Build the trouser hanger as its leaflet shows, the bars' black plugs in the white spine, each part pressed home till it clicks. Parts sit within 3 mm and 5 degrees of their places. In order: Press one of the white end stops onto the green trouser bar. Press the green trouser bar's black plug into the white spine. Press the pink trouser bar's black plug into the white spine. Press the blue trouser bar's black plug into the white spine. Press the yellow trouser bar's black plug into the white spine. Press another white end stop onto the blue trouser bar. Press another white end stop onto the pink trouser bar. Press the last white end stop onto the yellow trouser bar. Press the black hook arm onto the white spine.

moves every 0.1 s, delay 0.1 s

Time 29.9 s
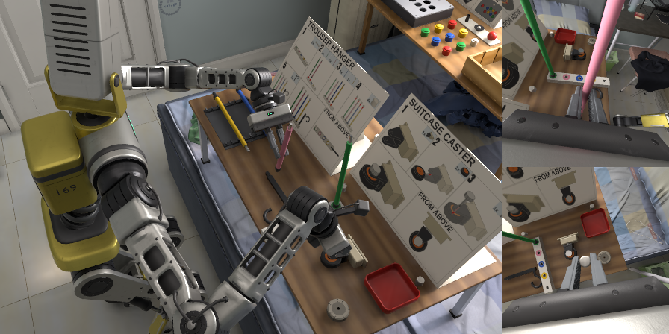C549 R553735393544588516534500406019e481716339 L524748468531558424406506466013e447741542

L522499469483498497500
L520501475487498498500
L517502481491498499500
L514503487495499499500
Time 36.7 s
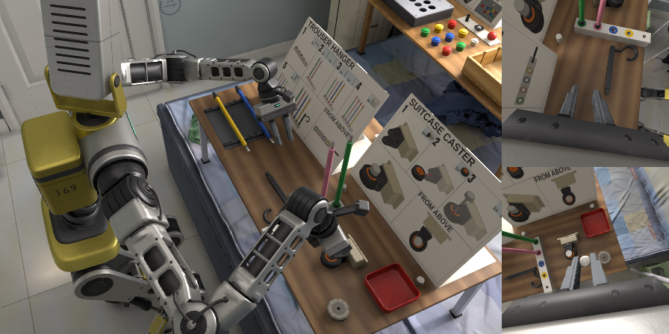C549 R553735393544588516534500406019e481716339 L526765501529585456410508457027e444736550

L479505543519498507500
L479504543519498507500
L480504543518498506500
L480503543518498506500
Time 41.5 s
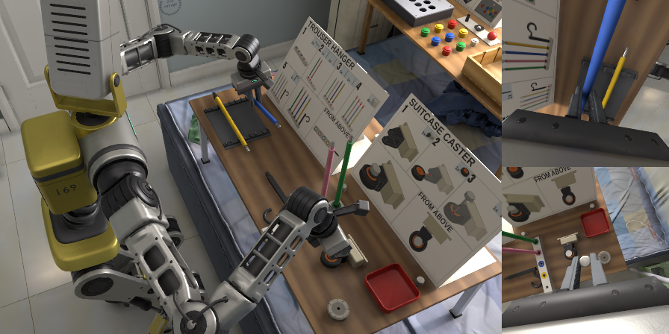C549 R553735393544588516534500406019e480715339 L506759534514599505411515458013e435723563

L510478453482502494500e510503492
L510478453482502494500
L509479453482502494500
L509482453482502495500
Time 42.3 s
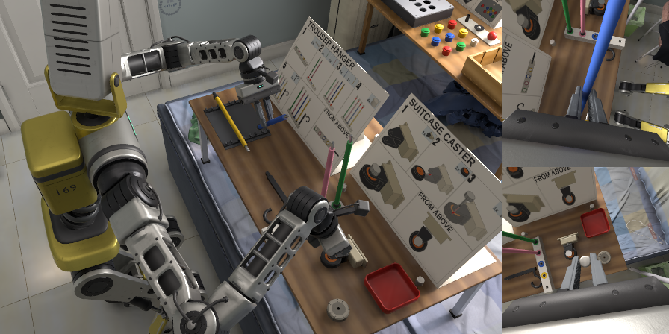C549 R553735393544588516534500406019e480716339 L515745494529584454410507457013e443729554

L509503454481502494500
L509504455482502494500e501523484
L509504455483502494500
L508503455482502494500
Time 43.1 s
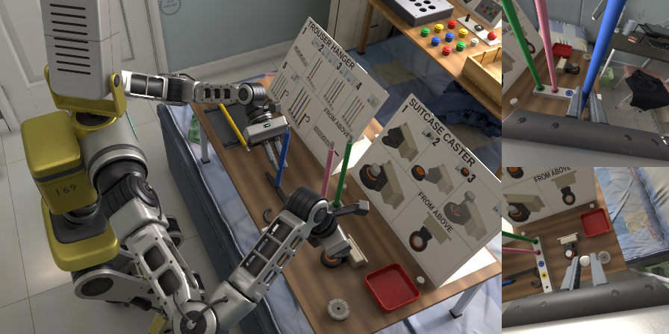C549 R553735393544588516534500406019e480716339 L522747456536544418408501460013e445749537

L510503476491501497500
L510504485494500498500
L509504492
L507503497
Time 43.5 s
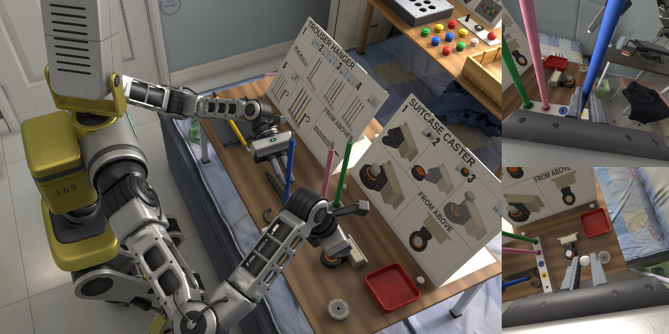C549 R553735393544588516534500406019e480716339 L527749447537533413408500461013e446754528

L505502498
L503501499
hold
hold
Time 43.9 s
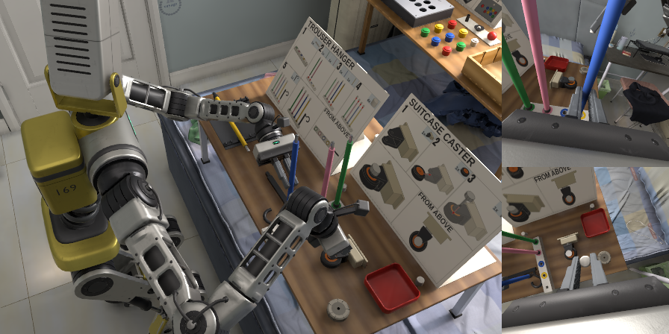C549 R553735393544588516534500406019e480716339 L528750446537533413408500461013e447754526

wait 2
L508500498
L518501495499501500500
L524502494
L524504494
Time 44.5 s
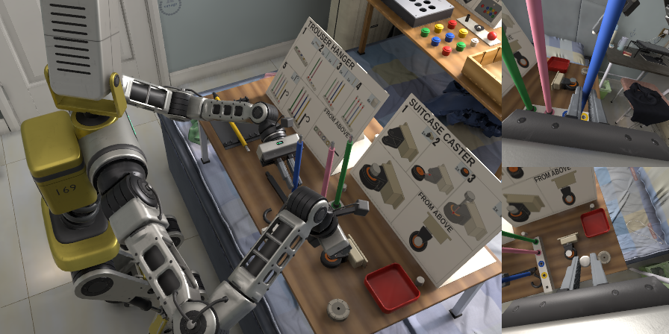C549 R553735393544588516534500406019e480716339 L532750445536533413408500462013e449752523

L516504496
L508505498
L503503500
hold
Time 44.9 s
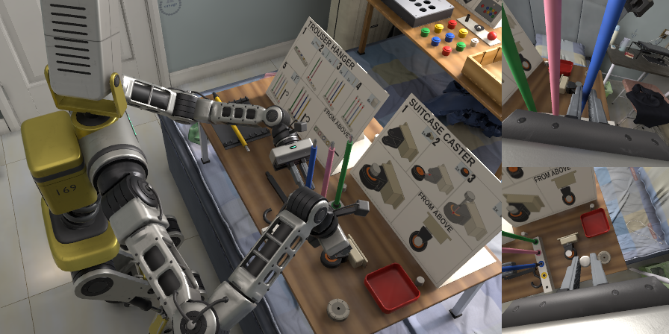C549 R553735393544588516534500406019e480716339 L539752444536532412408500462013e454749518

L500500500499500500500
hold
hold
hold
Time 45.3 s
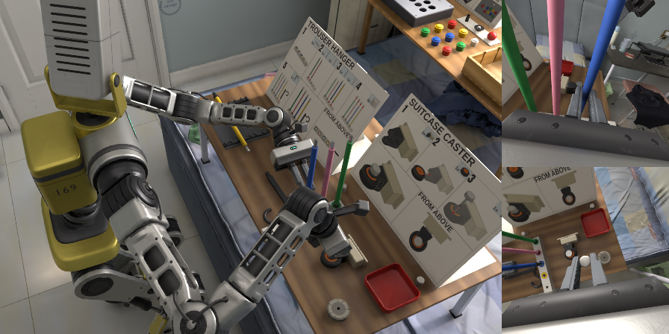C549 R553735393544588516534500406019e480716339 L539752444536532412408499462013e454749518

L500501500
L501502500
L501504500
L500505500
L500506500
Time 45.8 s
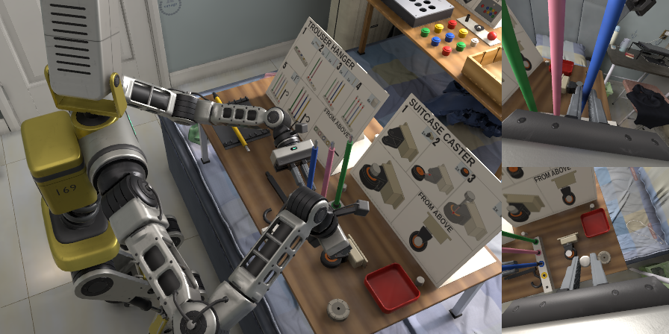C549 R553735393544588516534500406019e480716339 L540753444536532412408499462013e454749517

L500506500
L500505499
L500505500
L500506500
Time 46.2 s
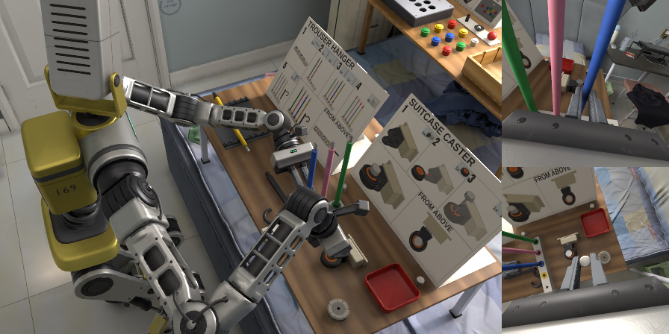C549 R553735393544588516534500406019e480716339 L540755444536532412408499462013e453750517

L500506500
L500506500
L500506500
L500505500
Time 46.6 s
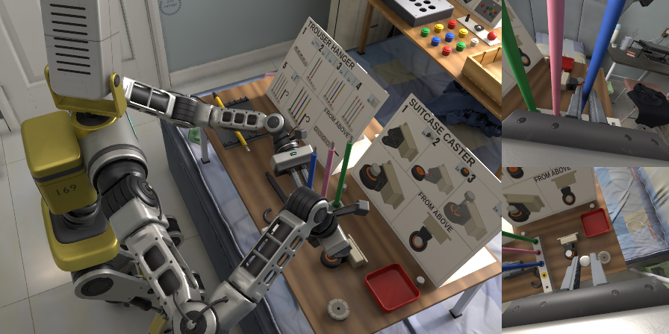C549 R553735393544588516534500406019e480716339 L540758444536532412408499462013e453751516

L500505500
L500508500
L500510500
L500512500501500500500
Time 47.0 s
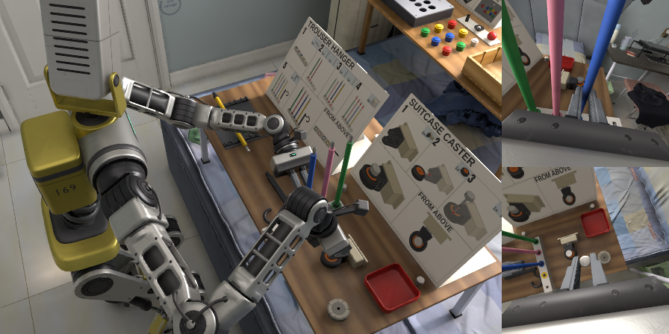C549 R553735393544588516534500406019e480715339 L539759444536531412408499462013e452752516

L500515500
L501516500
L501501500500500501500
L501501501502500501500
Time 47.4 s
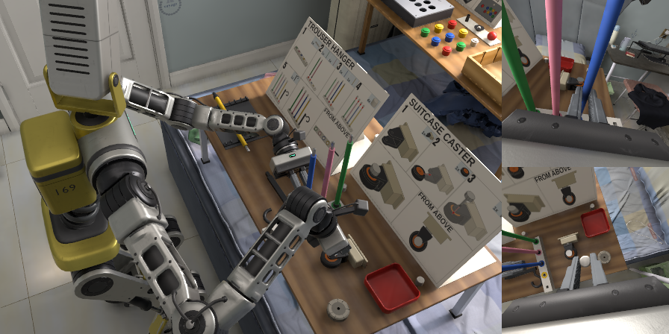C549 R552735393545588516534500406019e480715339 L539759443536529412407500462013e452752515

hold
hold
hold
hold
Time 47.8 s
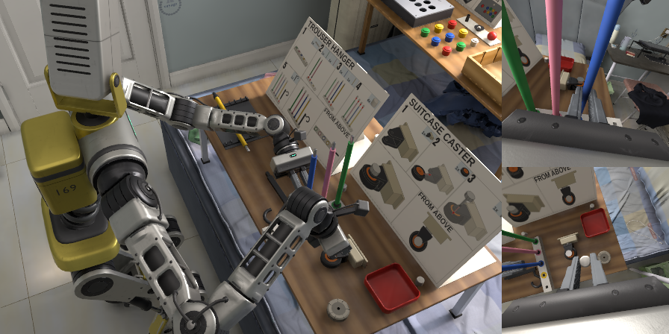C549 R553735393544588516534500406019e480716339 L540759443536530412407500462013e452752515

L500501501501499501514
hold
hold
hold
L499500501
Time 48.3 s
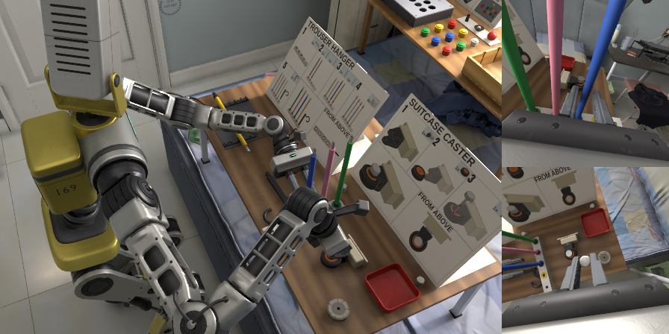C549 R553735393544588516534500406019e480716339 L540759444537531412408499461027e452752516

L496500508501500500500
L493500517502500501500
L491499527504500502500
L489499534507500502500
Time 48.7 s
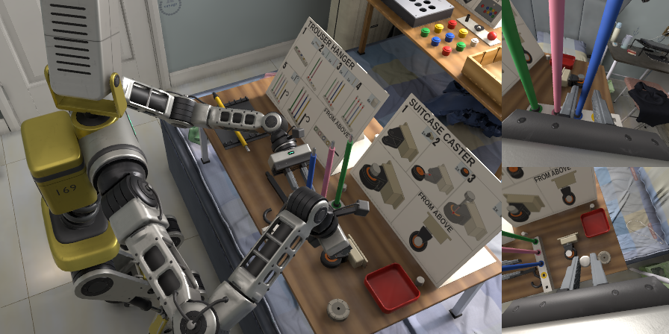C549 R553735393544588516534500406019e480716339 L538759447537533413408500461027e451753519

L489498538511499503500
L490498540514498505500
L491498540517498506500
L492499540518499506500
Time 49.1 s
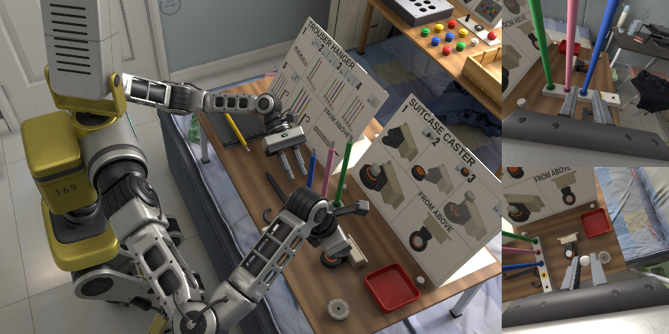C549 R553735393544588516534500406019e480716339 L534758463536547419409501460027e448750531

L492498540518499506500e501476525
L491497540518498506500
L491497540519498506500
L491497540519498506500
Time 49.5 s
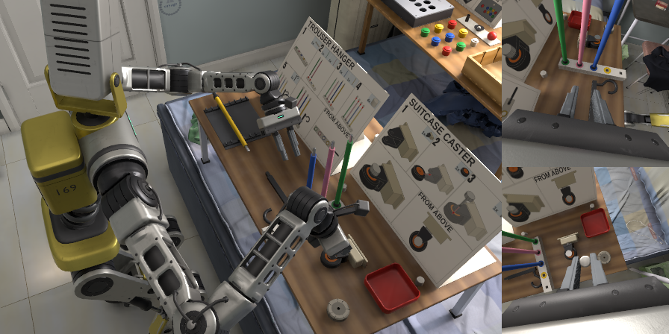C549 R553735393544588516534500406019e480716339 L530758480533569436409504458027e448741542

L489498541519498506500
L486500541518498506500
L480503541518498506500
L474506541518498506500
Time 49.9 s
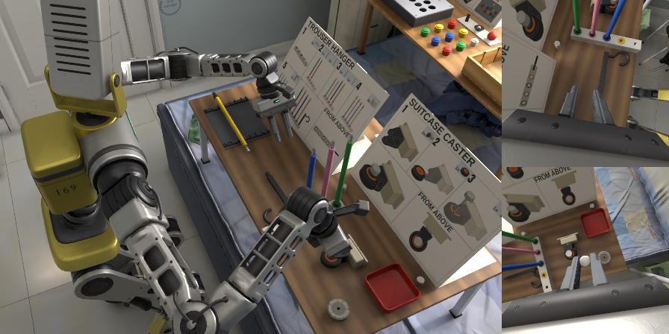C549 R553735393544588516534500406019e480716339 L525757497528587458410508456027e447732548

L468508541519498506500e483488522
L464510541519498506500
L461511541518498507500
L460512541518498507500
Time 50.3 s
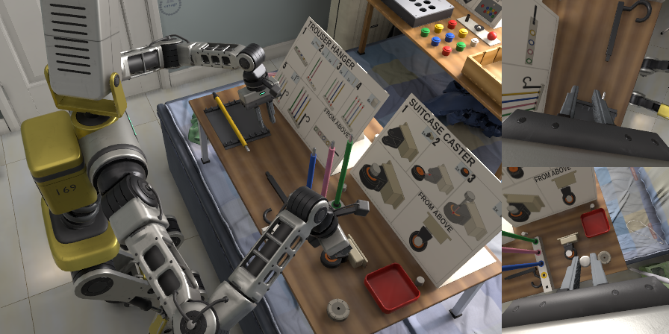C549 R553735393544588516534500406019e480715339 L512760515521596485411513456027e440728557

L461511541518498507500
L461511541518499506500
L461511541518498506500
L462510539518498506500e476494514
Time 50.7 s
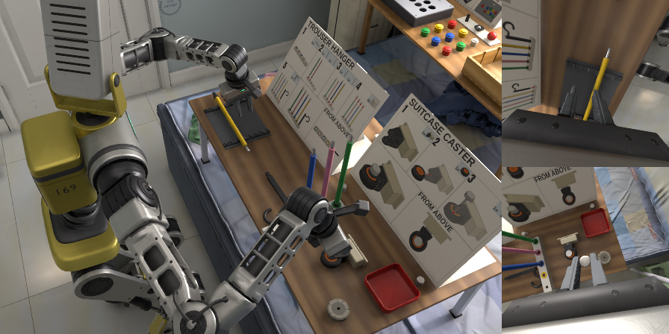C549 R553735393544588516534500406019e480715339 L495765532512599511411516458027e429726565

L468510533515498506500e480494511
L475510526512499505500
L484511517508499503500
L491511510505500502500
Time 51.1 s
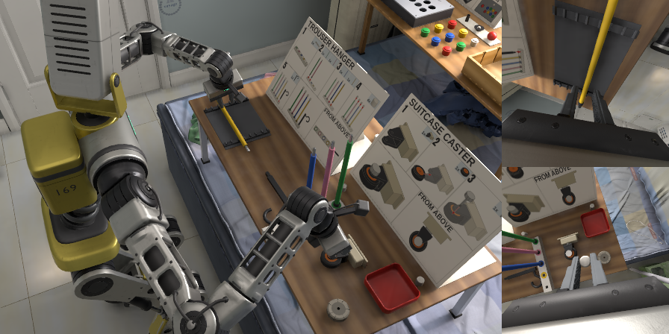C549 R553735393544588516534500406019e481716339 L481769546504594533411518459027e420725570

L496509504502500501500
L499507501
hold
hold
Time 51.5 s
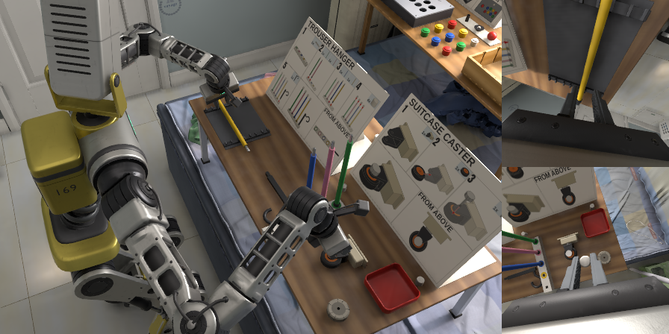C549 R553735393544588516534500406019e481716339 L479773549503593537410519460027e418726570

hold
hold
L500500500
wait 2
L502506500
L504512500499500499500
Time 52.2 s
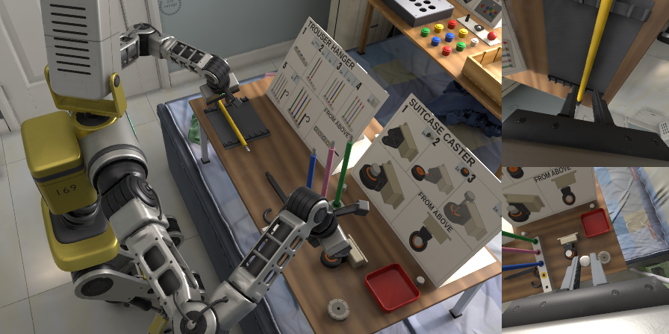C549 R553735393544588516534500406019e481716339 L479773549503593537410519460027e418726570

L505518501
L505519502
L504519502
L503516502
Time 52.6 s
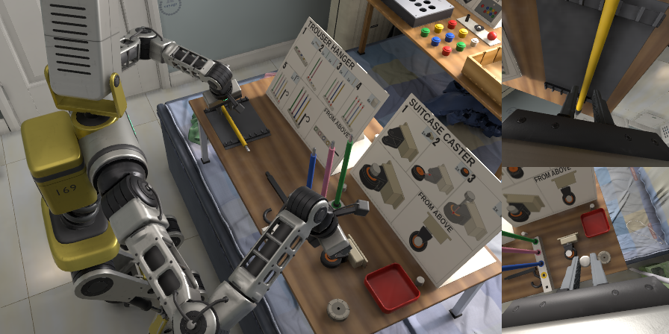C549 R553735393544588516534500406019e481716339 L481781550503593536411519459027e418729569

L502512502
L501509501
hold
hold
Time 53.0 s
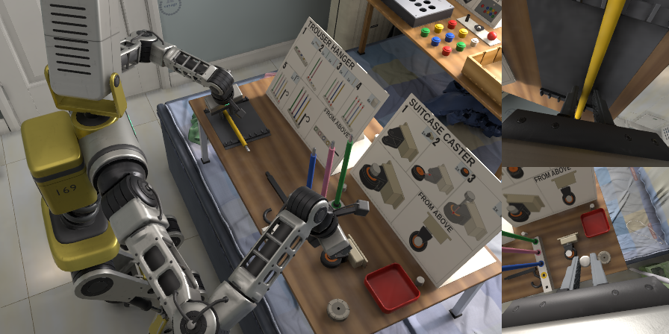C549 R553735393544588516534500406019e481716339 L482786550503593536411519459027e418731568

hold
L500500500500500499473
hold
hold
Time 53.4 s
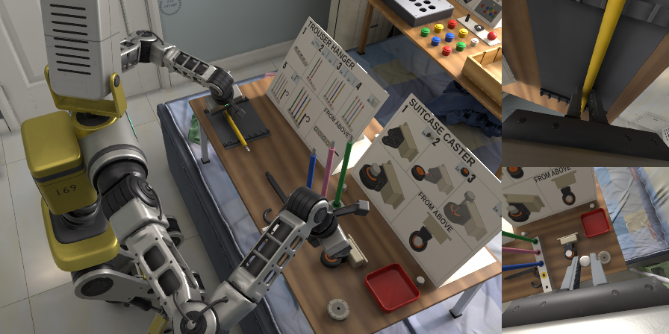C549 R553735393544588516534500406019e481716339 L482786550504593536411520459013e418731568

hold
L500495500
L500486500
L503477498499500500500e503489503
L506470494497500499500e506487502
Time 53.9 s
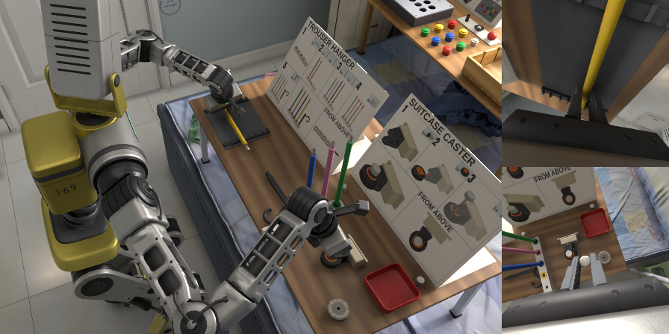C549 R553735393544588516534500406019e481716339 L482783550504593536411520460013e418730569

L512468487494500498500e509489500
L518470479491500497500e515492496
L526475471488500495500
L532479464485500493500
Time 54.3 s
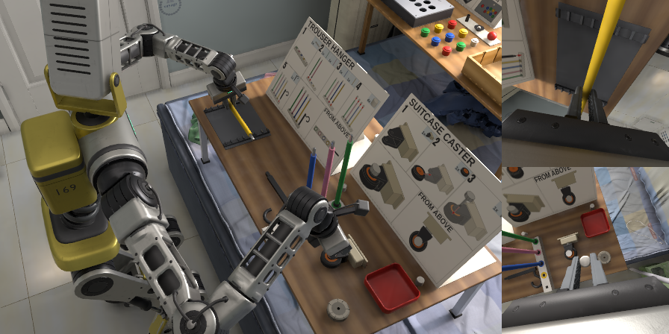C549 R553735393544588516534500406019e480715339 L486771545507596528411519458013e422726569

L535482460483500492500
L536483459483500492500
L536483459483500492500
L536483459483500492500e522501485
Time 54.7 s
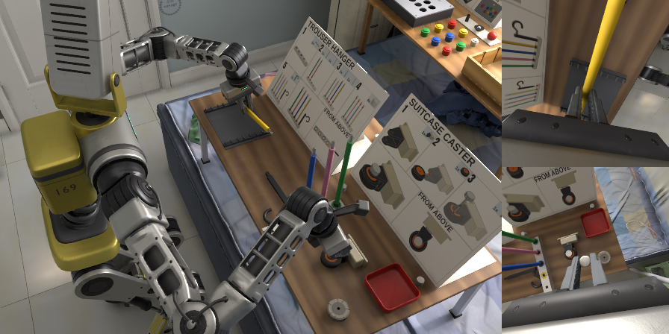C549 R553735393544588516534500406019e480715339 L501762529517598505413518454013e432726563

L535483460483500492500e520501485
L535482460483500492500e519503483
L533484459483501492500e517504483
L528487459482501492500e514507484
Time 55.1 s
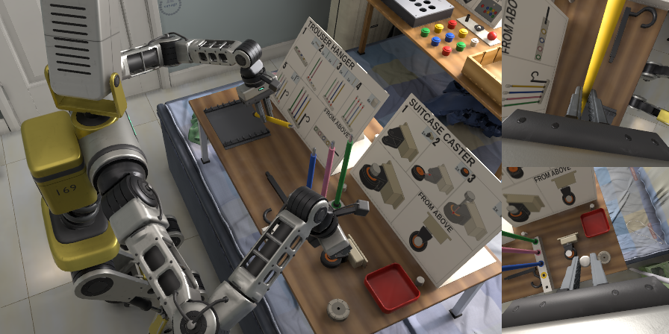C549 R553735393544588516534500406019e480715339 L516755512528594481415515449013e441727556

L522489460482500492500e508513486
L516492460483499492500
L511495460483500492500
L508496460483500492500
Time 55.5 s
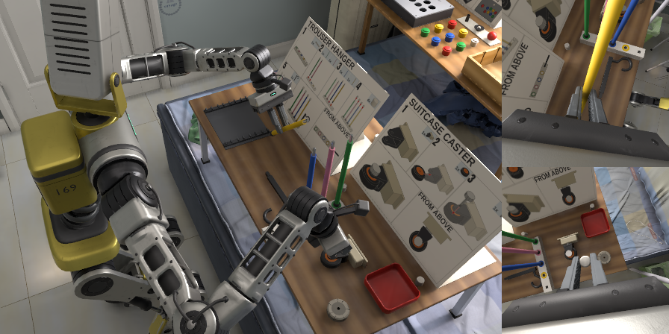C549 R553735393544588516534500406019e480715339 L526750494538583458416511446013e446732550

L506496460482500492500
L506497460483500492500
L506497460483500492500
L506496460483500492500
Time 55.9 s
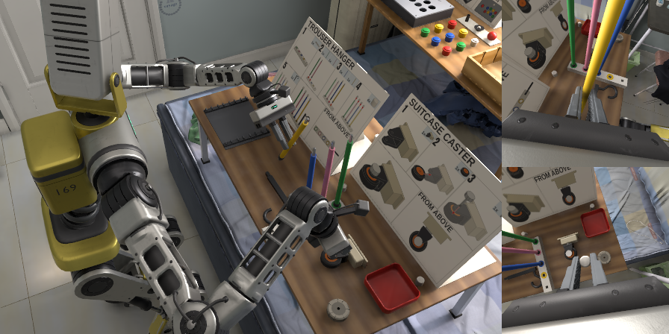C549 R553735393544588516534500406019e480715339 L529748477546565439417507444013e446741544

L505496462483500492500e497521482
L505497464484500493500
L503498468487500494500
L502499473490500495500
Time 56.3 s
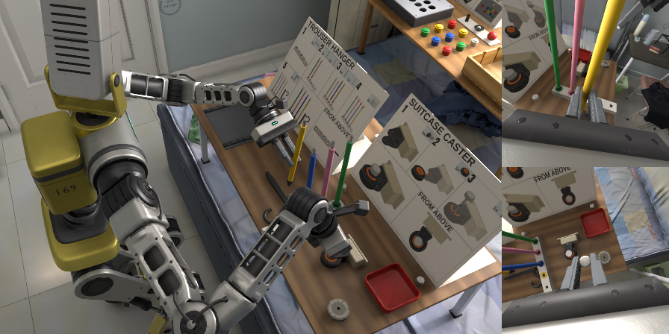C549 R553735393544588516534500406019e480716339 L531747461552543426418502443013e445750536

L500501479493500497500
L499503484
L498503489499500499500
L498503493
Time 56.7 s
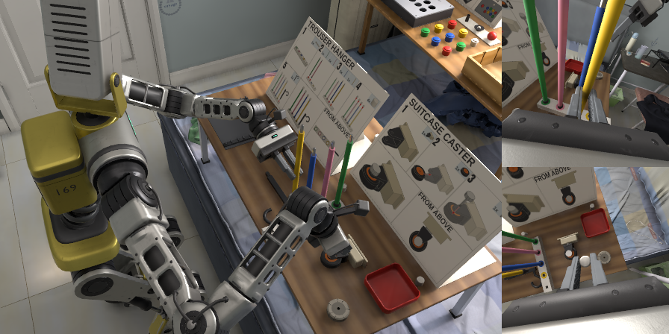C549 R553735393544588516534500406019e480716339 L532747451554532422418500443013e444755529

L498502496
hold
hold
hold
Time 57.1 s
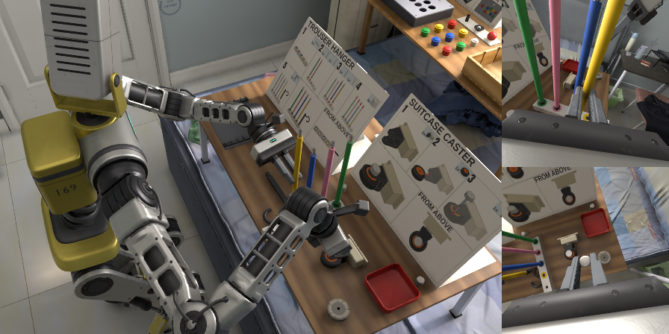C549 R553735393544588516534500406019e480716339 L531748449554532422418501443013e444756528

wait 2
L498501491
L495503483
L493505477499500500500
L493507478
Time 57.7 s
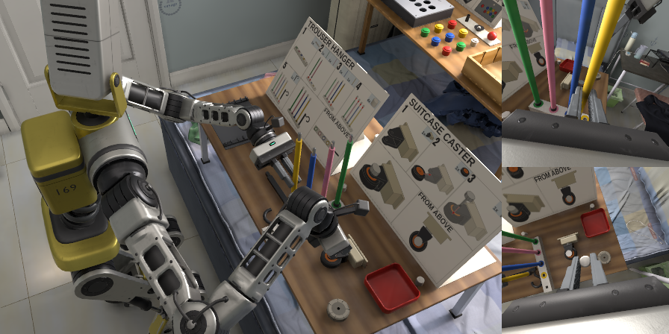C549 R553735393544588516534500406019e480716339 L530749446554532422418501443013e444757526

L495507483
L497506491
hold
hold
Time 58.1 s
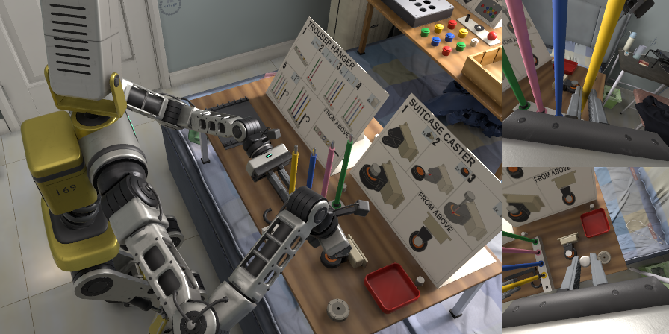C549 R553735393544588516534500406019e480716339 L528751439554531422418500443013e444759522

hold
L500500500
L500501500
L500503501
L499505501
L499506500
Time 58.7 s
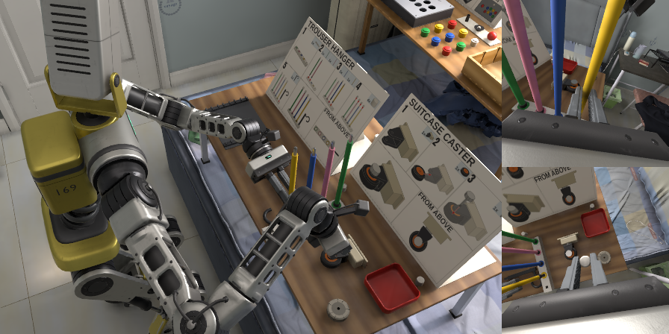C549 R553735393544588516534500406019e480716339 L528752439554531422418500443013e443759522

L500506500
L500506500e500499502
L500506500
L500506500
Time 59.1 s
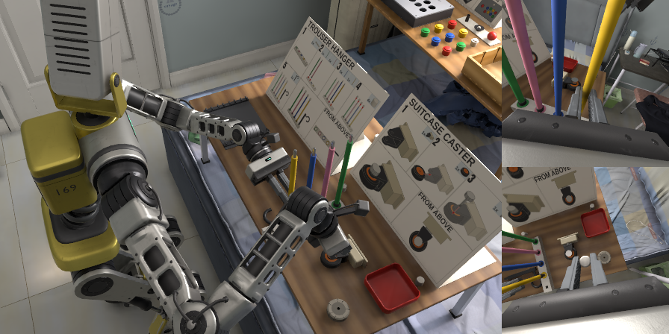C549 R553735393544588516534500406019e480715339 L528755439554531422418500443013e442760522

L500505500
L500505500
L500506500
L500506500
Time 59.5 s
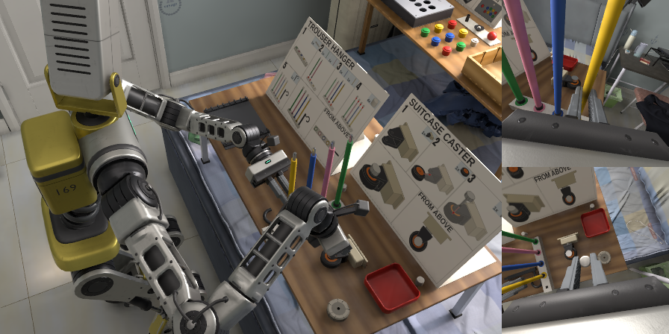C549 R553735393544588516534500406019e480715339 L528757439554531422418500443013e442760522

L500506501
L500507501
L500509500
L500512500
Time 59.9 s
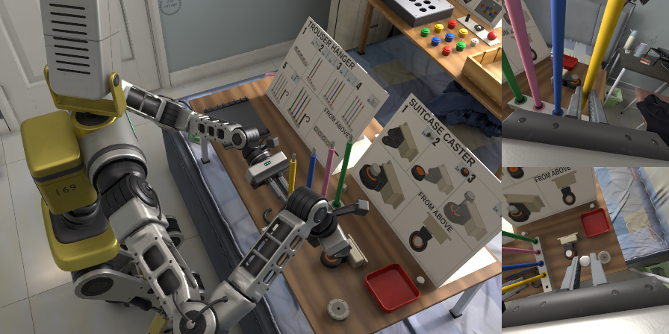C549 R553735393544588516534500406019e480715339 L528758439555530422418500443013e441761522

L500514500
L500516500
L500518500
L501501500501500501500
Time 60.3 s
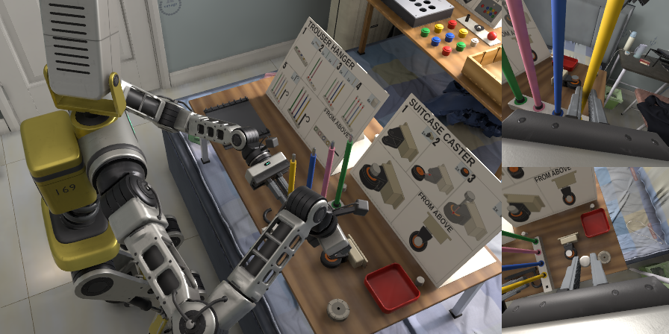C549 R552735393545588516534500406019e480715339 L528758439555528421418501443013e441761522

L500501500502500502500
L500501500
hold
hold
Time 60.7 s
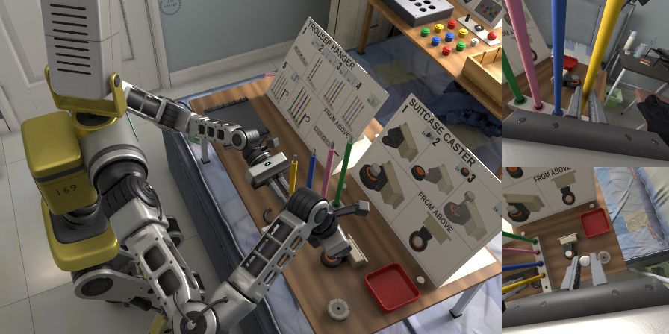C549 R553735393544588516534500406019e480715339 L528758439555529422418500443013e441761522

hold
L500501500502500502514
hold
hold
hold
